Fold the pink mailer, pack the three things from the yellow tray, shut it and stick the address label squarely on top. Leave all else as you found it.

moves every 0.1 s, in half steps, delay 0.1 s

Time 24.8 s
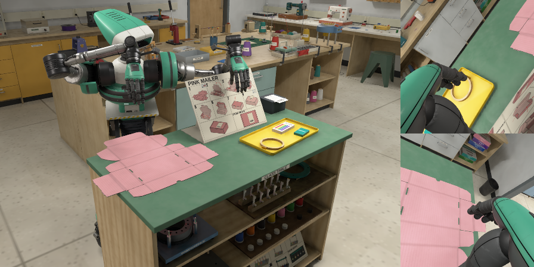C526 R439621595501600500523500403096t515488623i521606624m504606625r487607622l472604602e350594611 L544627646500600501478499597096t515512623i521394624m504394625r487393622l472396602e531636729

hold
B501497500
B504491500
B508481500
B513471500
B516462500
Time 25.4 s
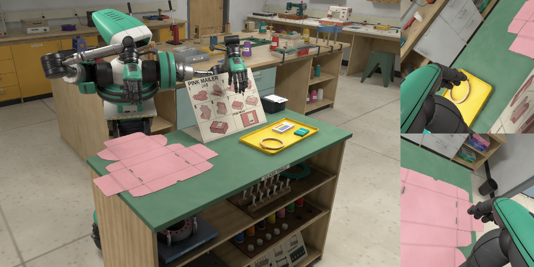C526 R434621591500600500523500403096t515488623i521606624m504606625r487607622l472604602e345594607 L539627642500600501478499597096t515512623i521394624m504394625r487393622l472396602e525636725

B520454500
B523447500
L498498500 B526441500
B527437499
B529434499
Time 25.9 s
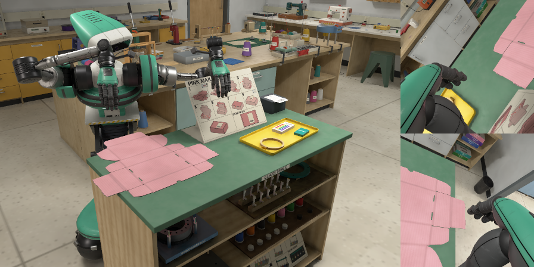C526 R413621575500600500523500403096t515488623i521606624m504606625r487607622l472604602e327594594 L518627626500600501478499597096t515512623i521394624m504394625r487393622l472396602e507636712

B529432500
B529432500
B528434500
B527438500
B525442500
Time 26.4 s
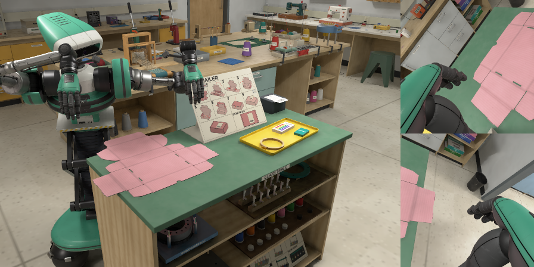C526 R381621551501600501523500403096t515488623i521606624m504606625r487607622l472604602e292594568 L485627602500600501478499597096t515512623i521394624m504394625r487393622l472396602e473636686

B523448499
B520456499
B515464500
B511473500
B507483500
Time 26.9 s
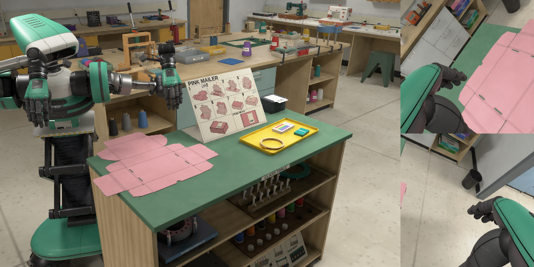C526 R362621537501600501523501403096t515488623i521606624m504606625r487607622l472604602e273594555 L466627588500600501478499598096t515512623i521394624m504394625r487393622l472396602e454636672

B504493501
B502496505
B503494511
B504490518
B507485526
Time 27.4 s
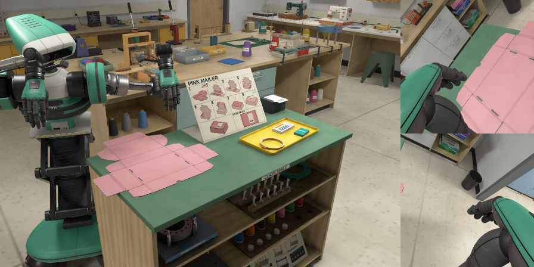C526 R363621536500600500526500403096t515488623i521606624m504606625r487607622l472604602e273594551 L466627590500600501475499597096t515512623i521394624m504394625r487393622l472396602e450636673

B509481534
B512476543
B513473549
B516469556
B517466562
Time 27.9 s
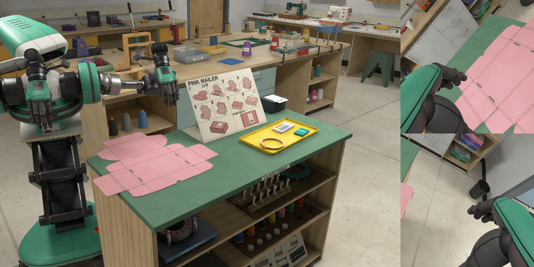C526 R369621534500600501540500408096t515488623i521606624m504606625r487607622l472604602e278594535 L462627603500600501461499592096t515512623i521394624m504394625r487393622l472396602e435636682

B519463568
B521460573
B523457578
B524455582
B525453585
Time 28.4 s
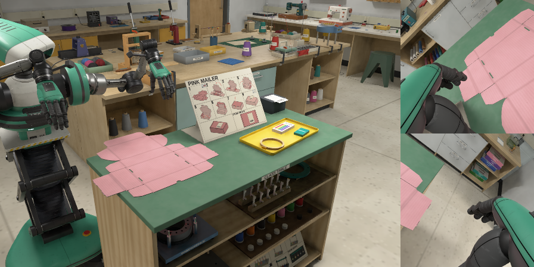C526 R380621532500600501562500421096t515488623i521606624m504606625r487607622l472604602e292594510 L453627623500600501439499579096t515512623i521394624m504394625r487393622l472396602e406636693

B526452587
B526451589
B527451590
B527450592
B527450591
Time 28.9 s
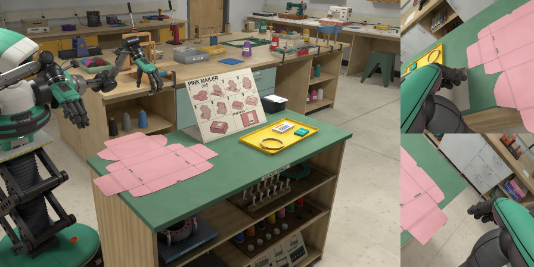C526 R392621533500600501581500442096t515488623i521606624m504606625r487607622l472604602e312594490 L438627641499600500419499559096t515512623i521394624m504394625r487393622l472396602e377636695

B527451590
B526452588
B525453587
B524454583
B524456579
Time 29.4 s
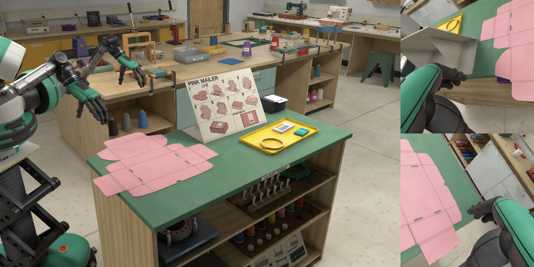C526 R405621539500600501595500469096t515488623i521606624m504606625r487607622l472604602e342594473 L416627655499600500405499531096t515512623i521394624m504394625r487393622l472396602e341636688

B522458575
B520461570
B518464565
R498498502 B516468559
B514471552
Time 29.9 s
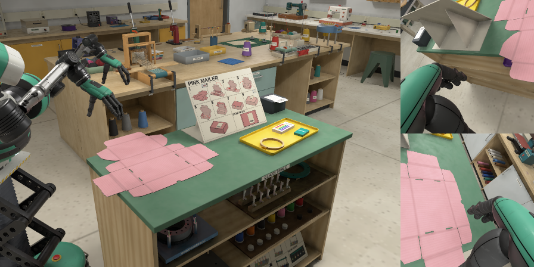C526 R415621547500600501600500496096t515488623i521606624m504606625r487607622l472604602e374594466 L394627661499600500400499505096t515512623i521394624m504394625r487393622l472396602e310636672

B513475545
B511479538
B508483531
B505487522
B504491515
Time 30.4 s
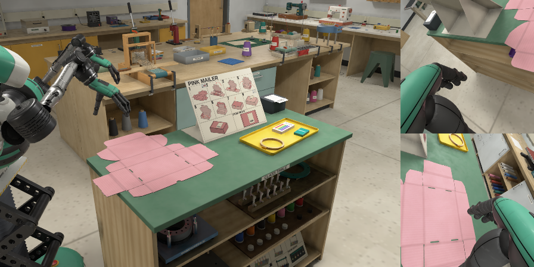C526 R419621551499600501600500508096t515488623i521606624m504606625r487607622l472604602e389594466 L384627662499600500400499492096t515512623i521394624m504394625r487393622l472396602e299636662

hold
B501497504
B500494504
B501487509
B501482513
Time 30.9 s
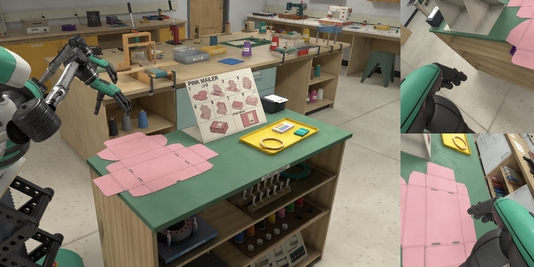C526 R419621552500600500599500510096t515488623i521606624m504606625r487607622l472604602e391594465 L382627662499600500400499490096t515512623i521394624m504394625r487393622l472396602e298636660

B502476518
B503471522
B504465526
B504460530
B504454534
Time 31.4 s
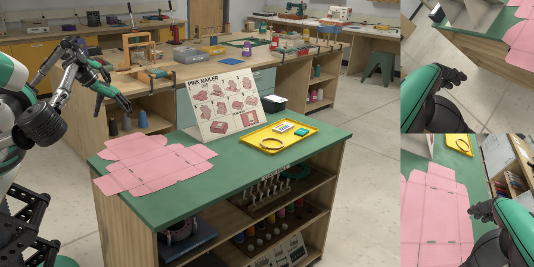C526 R420621545500600500598500519096t515488623i521606624m504606625r487607622l472604602e400594457 L374627652499600500402499482096t515512623i521394624m504394625r487393622l472396602e290636643

B505450537
B506446541
B507442544
B507437547
B508434549
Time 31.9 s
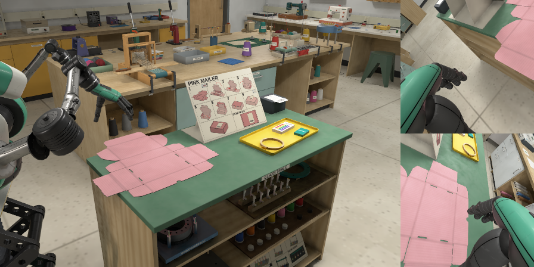C526 R423621536500600500595500531096t515488623i521606624m504606625r487607622l472604602e412594447 L364627636499600500405499470096t515512623i521394624m504394625r487393622l472396602e283636620

B508431552
B509428554
B509425556
B510424557
B510422558
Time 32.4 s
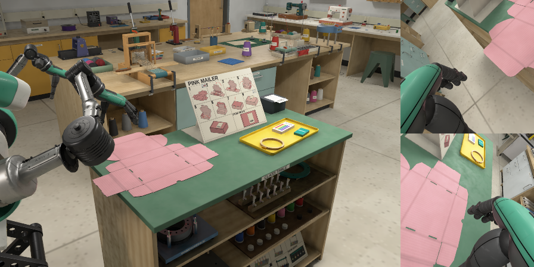C526 R431621522499600500587500550096t515488623i521606624m504606625r487607622l472604602e440594432 L352627608499600500413499451096t515512623i521394624m504394625r487393622l472396602e276636572

B510421559
B510420560
B510420560
B511419560
B510420560
